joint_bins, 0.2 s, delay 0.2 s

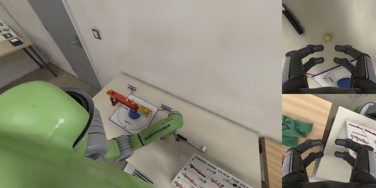R joints 72 -3 86 14 139 120 -41, 227 -645 195, 0 0 -100, -31 95 0, 28, tips 18 -22 130, 18 22 130, -18 22 130, -18 -22 130. L joints -34 -17 43 76 46 -128 47, 382 -3 79, 0 1 -100, -84 54 1, 24, tips 19 20 130, 18 -20 130, -18 -20 131, -18 20 131. Torso joints 812. Base. Camera 96 35 851, 52 31 -79, 51 -86 0

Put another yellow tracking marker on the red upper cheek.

128 128 128 128 128 128 128 57 128 128 128 128 128 128 128 128 128 128 128 128 128 128 128 128 127 129 128 49 128 128 128 128 128 128 128 128 128 128 128 128 128 128 128 128
